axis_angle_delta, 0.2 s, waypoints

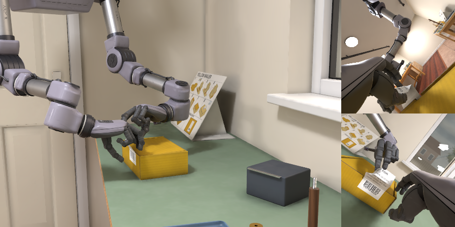R 450 -93 888, 26 43 -86, 46 73 50, 47, tips 15 16 124, 23 77 125, 5 78 125, -11 40 66, -27 38 59. L 387 -23 920, 9 -77 -63, 35 62 -70, 37, tips 16 -20 125, 23 -72 126, 5 -72 125, -11 -40 66, -27 -38 60. Base. Camera 1240 -899 1180, -61 78 -16, 79 62 -1

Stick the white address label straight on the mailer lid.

right position: 1.5 3.7 -1.5; rotation: -0.82 -0.57 0.00 0.1; gripper: 4.6; thumb: 0.0 0.1 0.0; index: 0.0 0.0 0.0; middle: 0.0 -0.1 0.0; ring: 0.0 0.0 -0.1; little: 0.0 0.0 0.0
left position: 0.5 -0.9 0.2; rotation: 0.00 -0.31 -0.95 2.3; gripper: 3.5; thumb: 0.0 -0.2 0.0; index: 0.0 0.0 0.0; middle: 0.0 0.0 0.0; ring: 0.0 0.0 0.0; little: 0.0 0.0 0.0
base: 0.0 0.0 0.0
